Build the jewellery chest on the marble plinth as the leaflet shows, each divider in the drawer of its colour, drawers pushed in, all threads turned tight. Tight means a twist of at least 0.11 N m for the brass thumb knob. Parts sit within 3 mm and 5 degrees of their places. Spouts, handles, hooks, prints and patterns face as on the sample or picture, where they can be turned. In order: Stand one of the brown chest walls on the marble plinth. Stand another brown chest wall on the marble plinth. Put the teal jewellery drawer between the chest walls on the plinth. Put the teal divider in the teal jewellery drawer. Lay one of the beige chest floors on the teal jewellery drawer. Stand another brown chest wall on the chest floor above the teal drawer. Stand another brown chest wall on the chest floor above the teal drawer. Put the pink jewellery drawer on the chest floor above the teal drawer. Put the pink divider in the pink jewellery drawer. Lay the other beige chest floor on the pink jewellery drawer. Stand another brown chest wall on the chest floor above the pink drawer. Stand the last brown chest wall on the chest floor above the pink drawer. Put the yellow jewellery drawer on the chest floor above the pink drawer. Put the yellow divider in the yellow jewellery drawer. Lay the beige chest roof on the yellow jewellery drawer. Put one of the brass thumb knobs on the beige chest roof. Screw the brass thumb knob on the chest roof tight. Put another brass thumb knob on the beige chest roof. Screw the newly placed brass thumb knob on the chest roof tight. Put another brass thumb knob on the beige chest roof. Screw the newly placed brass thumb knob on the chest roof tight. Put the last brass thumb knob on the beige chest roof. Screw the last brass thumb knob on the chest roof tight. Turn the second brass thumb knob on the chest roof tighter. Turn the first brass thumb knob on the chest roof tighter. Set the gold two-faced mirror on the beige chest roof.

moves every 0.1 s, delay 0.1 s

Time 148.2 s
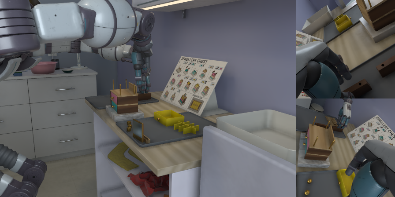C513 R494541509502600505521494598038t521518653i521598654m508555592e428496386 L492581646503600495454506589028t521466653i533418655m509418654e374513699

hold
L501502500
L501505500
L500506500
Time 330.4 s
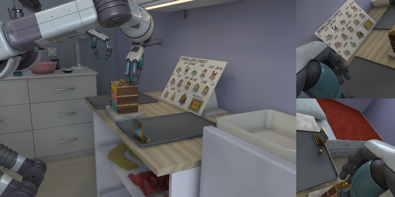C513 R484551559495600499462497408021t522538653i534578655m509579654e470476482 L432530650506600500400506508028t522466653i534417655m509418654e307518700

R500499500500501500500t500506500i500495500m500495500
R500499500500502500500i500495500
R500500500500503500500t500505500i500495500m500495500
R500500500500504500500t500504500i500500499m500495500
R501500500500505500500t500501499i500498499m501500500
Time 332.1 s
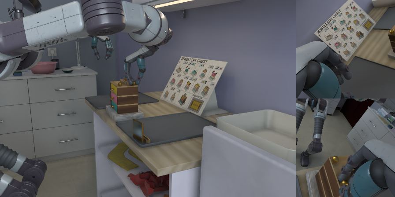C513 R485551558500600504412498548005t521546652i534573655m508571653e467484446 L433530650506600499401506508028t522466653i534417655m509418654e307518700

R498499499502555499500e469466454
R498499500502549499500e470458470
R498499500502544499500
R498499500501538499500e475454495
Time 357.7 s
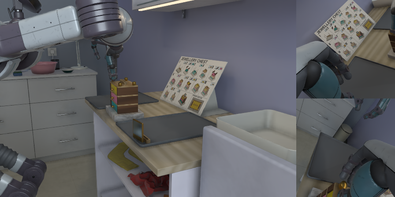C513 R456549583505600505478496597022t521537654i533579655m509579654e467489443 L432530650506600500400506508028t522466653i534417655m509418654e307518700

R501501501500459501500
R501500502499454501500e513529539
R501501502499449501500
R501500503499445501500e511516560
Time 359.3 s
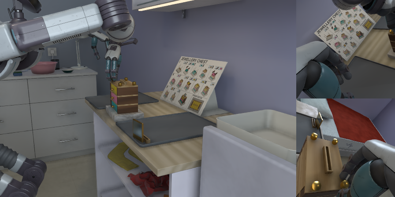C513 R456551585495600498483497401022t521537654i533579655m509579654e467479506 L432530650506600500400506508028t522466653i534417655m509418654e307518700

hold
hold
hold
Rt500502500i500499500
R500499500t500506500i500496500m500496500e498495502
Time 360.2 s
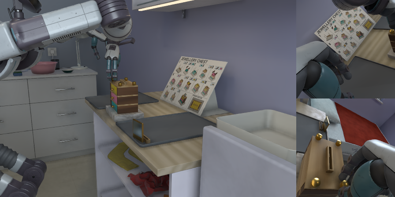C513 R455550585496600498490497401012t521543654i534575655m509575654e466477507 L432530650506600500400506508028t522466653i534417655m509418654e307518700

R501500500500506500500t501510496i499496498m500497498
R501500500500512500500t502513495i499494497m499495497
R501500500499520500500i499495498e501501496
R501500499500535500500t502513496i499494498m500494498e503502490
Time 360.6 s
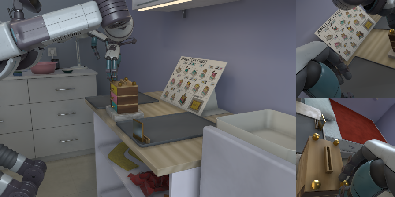C513 R456551585496600498477497403008t521546652i534573654m509574654e467478506 L432530650506600500400506508028t522466653i534417655m509418654e307518700

R501500498500549500500t502514496i498493498m500494498e505501477
R502500498500557501500t502516494i498491497m500493497e507503466
R501500498500559501500t502518494i498490497m499492497e507502458
R501500498501560501500t502519493m500492496e505498448
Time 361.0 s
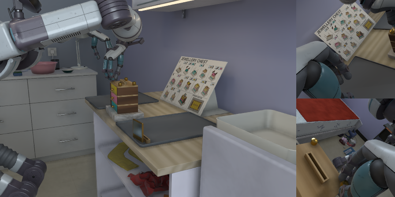C513 R456551585496600500427497432007t521546652i534573654m509573654e468478499 L432530650506600499401506508028t522466653i534417655m509418654e307518700

R500499497501560500500e502494441
R499499497501560501500t502518494e497488438
R499499498502559501500t502517494m499493497e491481436
R499499498502559500500e485474440
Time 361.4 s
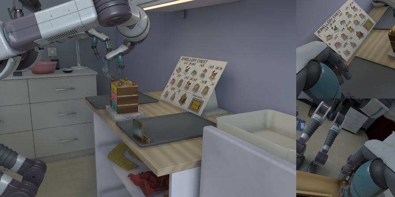C513 R457551584498600503400498509006t521547652i534573654m509573653e469475478 L432530650506600499401506508028t522466653i534417655m509418654e307518700

R498499499502559500500t502516494e478464448
R498499500502554500500i498491497e472454463
R499499500502547500500t501515495m500494498
R499499501501541500500m500495498e470451492
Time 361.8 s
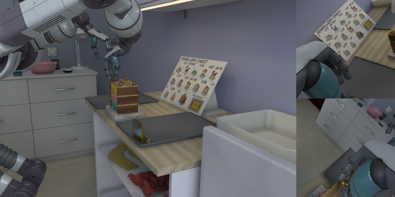C513 R456550583502600505438497579006t522546652i534573654m508572653e461460458 L432529649506600500401506508028t522466653i534417655m509418654e307518700

R499499501501536499500e470452504
R499499501501530499500t501515495i498492497e470455512
R500499501501522499500m500496498e480471509
R500499501500517500500t501514495e491489501
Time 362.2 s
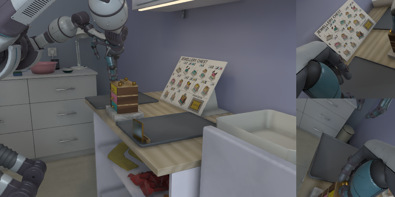C513 R456550583504600504490496599006t521546652i534573654m508572653e447438459 L432530650506600500400506508028t522466653i534417655m509418654e307518700

R500499501500515500500e498498497
R500500501500515500500e499500497
R500499501500516499500e499499499
R500499501500516499500e500500499
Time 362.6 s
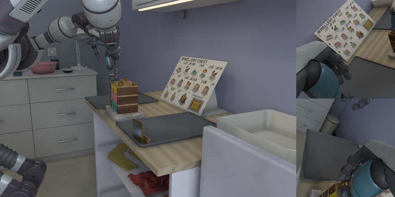C513 R455550583504600503508496600006t521546652i534573654m508572653e446438458 L433529650506600500400506508028t522466653i534417655m509418654e307518700

R500499502500517499500e504505498
R500500501500521500500t502516494m500495497e513518494
R500500502500528500500e522532493
R501499502500534499500e522529502
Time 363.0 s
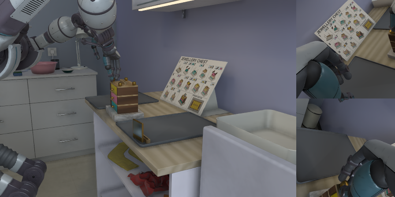C513 R455550583505600502533497594006t521546652i534572654m508573653e448440457 L432529650506600500401506508028t522466653i534417655m509418654e307518700

R501499502500540499500t502518494i498491497m500494498
R500499503500546499500t502519493m500493497e502490543
R500499503499551499500t502519493i497490496e494480560
R501499503499556499500e489478571
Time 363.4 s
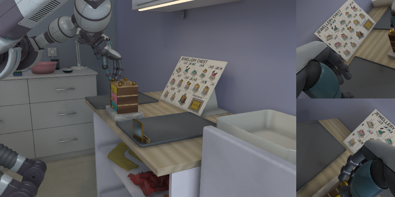C513 R454550584505600500577496564006t521546652i534572654m508572653e454446464 L432529649506600500400506508028t522466653i534417655m509418654e307518700

R501500503498558499500i498491497m500494498e494491572
R502499502498557499500e502507564
R502499502498554500500
R502500502498552500500t503518494i498492497
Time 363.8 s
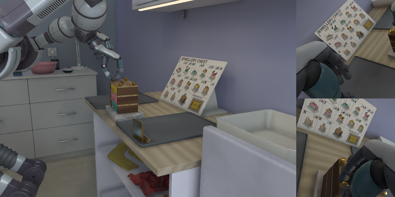C513 R454550585503600498600497491006t520545652i534572654m508572653e452443490 L432529650506600500400506508028t522466653i534417655m509418654e307518700

R502500502498550500500
R501499501498546500500t503517494i498493497m500495497e508524531
R501500501498540500500e520540517
R502500500498530501500t503516495e521540509
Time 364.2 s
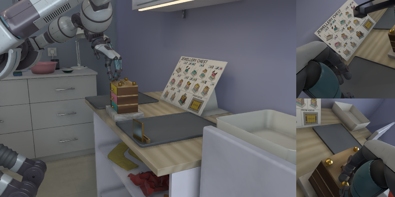C513 R455550585501600497571497429007t520546652i533572654m508572653e454449506 L432529650506600500400506508028t522466653i534417655m509418654e307518700

R501500500498521501500t503516495i498491497e514528505
R500499500499512501500t504519493m500493497
R500499500499505501500
Rt504516495i499492497m500494498
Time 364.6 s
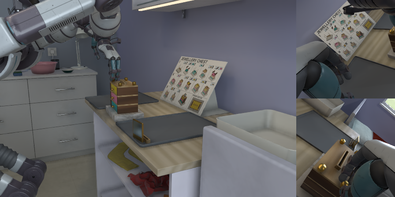C513 R455551585499600496544497410007t520546652i533572654m509573653e460461508 L432530650506600500400506508028t522466653i534417655m509418654e307518700

Rt504517494
Rt504518494i498491497m500493497
R500500500500500500500
hold
hold
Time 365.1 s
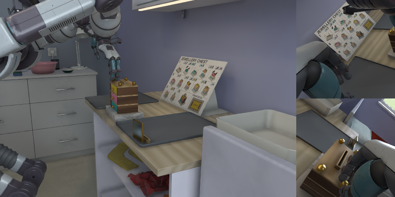C513 R455551585499600496543497410006t520546652i533572654m509573653e460461508 L432530650506600500401506508028t522466653i534417655m509418654e307518700

hold
Rt503511497i499494498m500496498
R500499499499498501500t500502500i500499500m500499500
R500498499499496501500t500499500i500501500m500501500
R500498500499494501500
R500498500500490501500t500500499i500501500m500501500
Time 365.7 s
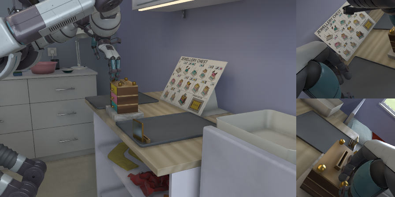C513 R455550585499600495545496411009t520544653i534573654m509573654e460461508 L432530650506600500400506508028t522466653i534417655m509418654e307518700

R499498500500484501500i500501500m500501500
R498498499500473500500t500497500i500504500m500504500
R498499498500459500500m500505500e501491475
R498500498501447500500t501496500m500503500
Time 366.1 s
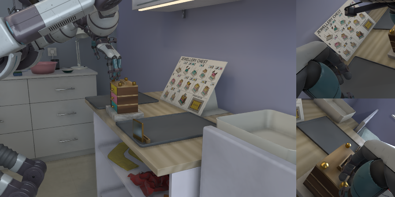C513 R455549585499600495565496424013t520543652i533575654m509576654e460460505 L432530650506600499400506508028t522466653i534417655m509418654e307518700

R499500497501442500500t501497500e505494449
R499499497501441500500t501497500i500501500
R500499497501441500500e506505431
R500500497501441501500m500500501
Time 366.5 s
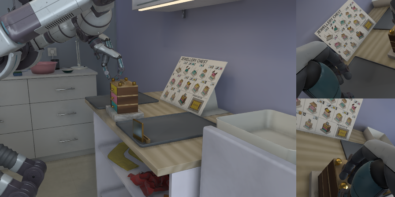C513 R455549585504600495600496502020t521538653i534578654m509579654e462458481 L432529650506600499401506508028t522466653i534417655m509418654e307518700

R500500497501443501500e505522423
R501500497502446501500e501525430
R502500498502453501500
R501500498502459501500e497518455
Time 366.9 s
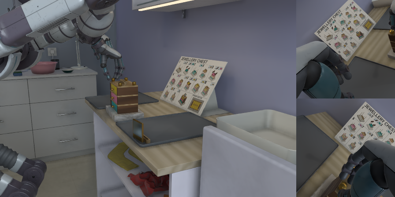C513 R455549584506600498576496565021t521538653i534579654m509579655e463464460 L432530650506600499401506508028t522466653i534417655m509418654e307518700

R501501499501463502500e494505469
R502500500501466501500
R502500500501469501500
R502500500501471502500
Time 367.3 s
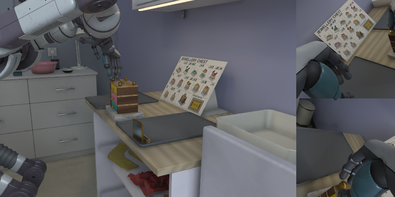C513 R455549584507600502531496595021t521538653i534579654m509579655e461468447 L432530650506600499401506508028t522466653i534417655m509418654e307518700

R502500500501471502500e511541490
R502501500501470502500e515556493
R502502499500469502500
R502501500500466501500
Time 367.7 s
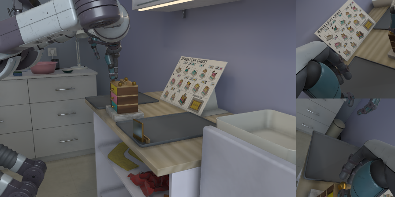C513 R456549583505600505484496599021t521538653i534579654m509579655e466487443 L432530650506600500401506508028t522466653i534417655m509418654e307519700

R501499502500464501500
R500501502499461501500e514538528
R501501502499455501500e513531537
R501501502499449501500
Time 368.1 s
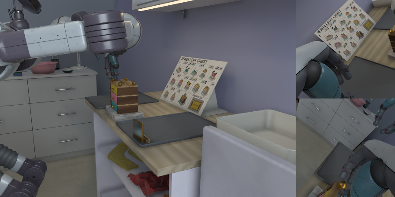C513 R456549584503600506443496582021t521538653i534579654m509579655e470499448 L432529650506600500401506508028t522466653i534417655m509418654e307519700

R501500503499445501500e512521560
R500501503498442501500e509512566
R500500503498441501500e505497568
R499499504498441500500e500485565
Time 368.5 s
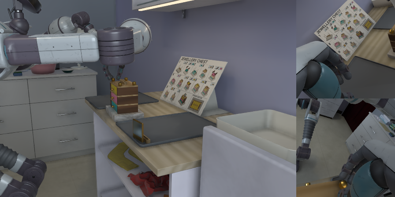C513 R457549584499600507402497522021t521538653i534579654m509579655e475508470 L432530650506600500400506508028t522466653i534417655m509418654e307518700

R498500503498441500500e496473561
R498499503498442499500e492461555
R498500502498444499500e489456548
R498500502498445499500e485449540
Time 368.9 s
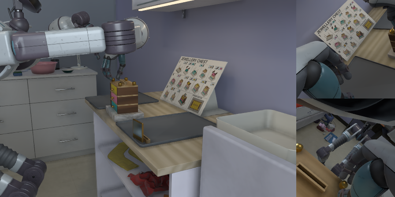C513 R456550585495600503418498443021t521538653i534579654m509579655e474499493 L432530650506600500400506508028t522466653i534417655m509418654e307518700

R498501501499451499500e484450532
R498501500499460499500e485457522
R498501500499471499500e489471514
R499502500499480500500e493484509
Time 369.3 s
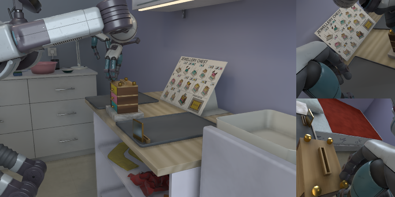C513 R456550585495600499473498404021t521538653i534579654m509579655e468481505 L432529650506600500400506508028t522466653i534417655m509418654e307518700

R500502500500489500500
hold
R500500500500499499500
hold
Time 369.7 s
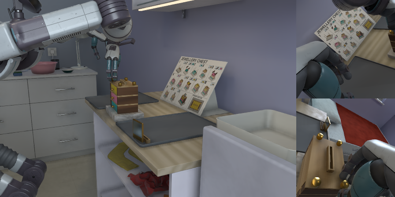C513 R456551585496600498492497400021t521538653i534579654m509579655e467477507 L432530650506600500400506508028t522466653i534417655m509418654e307518700

Rt500499501m500499500
R500500500500501500500t500502501i500497501m500496500
Rt501504500i500496500m500495499
R500500500500502500500t501506500i500495500m500495500
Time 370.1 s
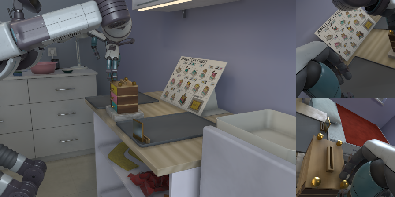C513 R456551585496600497491497400019t521538653i534577655m509576655e466477507 L432530650506600500400506508028t522466653i534417655m509418654e307518700

R500499500500503500500t500505500i500495500m500495500
R500500500500504500500t500504500i500496500m500501500
R501500500500506500500t500504498i499497498m500498498
R501500500500511500500t501510496i499495497m500495497e500499499
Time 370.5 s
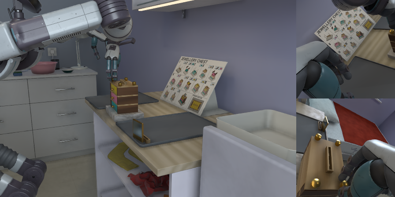C513 R456551585496600497488497401011t521543654i534573655m509574655e467477507 L432530650506600500401506508028t522466653i534417655m509418654e307518700

R501500500500518501500t501508497i499496498
R501499500500531500500t502510497i499495499m500494498e503503492
R502500499500546500500t502513496i499493498m500493497e505503481
R502499498500556500500t502512496e506501469
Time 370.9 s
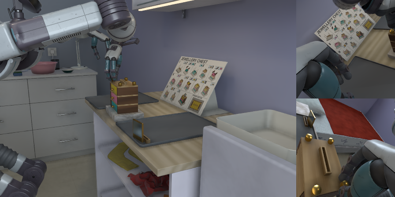C513 R456551585496600499462497407008t521545652i534573654m509573654e467478505 L432530650506600500400506508028t522466653i534417655m509418654e307518700

R502499498501559501500t502514495i498492497m499493497e507501459
R501499498501560501500t502516495i498491497m499492497e505497449
R501499498501560501500t502518493i498490496m499491496e502493442
R500499498501560500500i498489496e503505435
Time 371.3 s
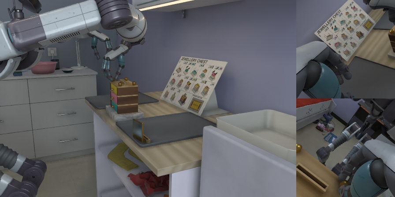C513 R456551585497600502407498463007t522546652i534573654m509572654e469477491 L433530650506600499401506508028t522466653i534417655m509418654e307518700

R500499498501559500500
R499499498502559501500t502517494e491490434
R499499498502560500500e480466442
R498498499502555500500e474454455
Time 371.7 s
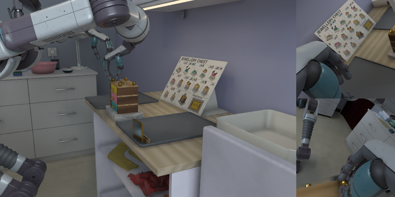C513 R457551584500600504410498545005t522546652i534573654m508571653e468475466 L433530649506600499401506508028t522466653i534417655m509418654e307518700

R498498499502547500500
R499499500501541500500t502519493i497488496
R499499500501536499500e470448499
R499498501501532499500e469449508
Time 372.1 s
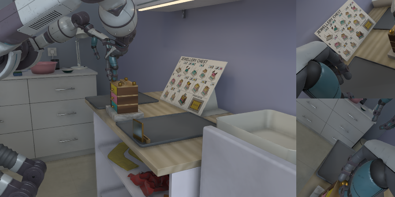C513 R456551583502600504460497592005t522546652i534573654m508570653e458456454 L432530650506600499400506508028t522466653i534417655m509418654e307518700

R499499501501525499500e472455515
R500499501500519499500e479468513
R500499501500515499500t501518493m500494498e489484506
R500499500500515500500e496496499
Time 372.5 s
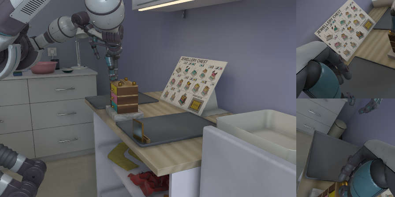C513 R456551583504600504496496600005t522545652i534572654m508570653e447439459 L432529650506600500401506508028t522466653i534417655m509418654e307518700

R500499500500516500500e499498498
R500499501500516499500t501516495i498490497m500495498e500500499
R500499501500516499500t501510497i498493498m501498499e501502499
R500499501500518500500e508512496
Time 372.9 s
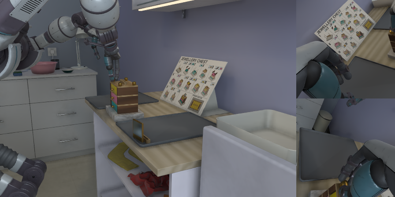C513 R455551583505600503518496598006t521545652i534572654m508570653e446438458 L432529650506600500400506508028t522466653i534417655m509418654e307518700

R500500501500525500500t502512497m500497499e519527493
R500500501500532500500t502512496e524534497
R500499501500537499500t502514495i498492497m500496498
R500500502499543499500
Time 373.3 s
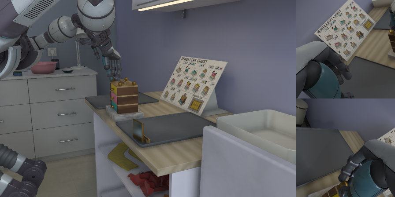C513 R455550584505600502549496587007t521545653i534572654m509571654e452446456 L432529650506600500400506508028t522466653i534417655m509418654e307518700

R500499503499549499500t501513496e497483554
R500499502499554500500e491478567
R500500502499557499500t503515495m500496498
R500500502498557499500e500502567
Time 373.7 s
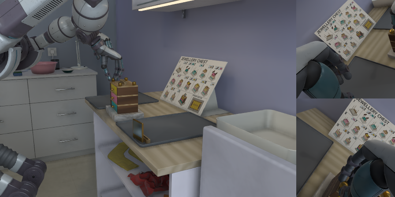C513 R455550584504600499592497538007t520544653i534572654m509571654e453443474 L432529650506600500400506508028t522466653i534417655m509418654e307518700

R501500502498555499500
R502500502498554500500e508523550
R501500502498555500500e508524544
R501500502498552501500t504517495
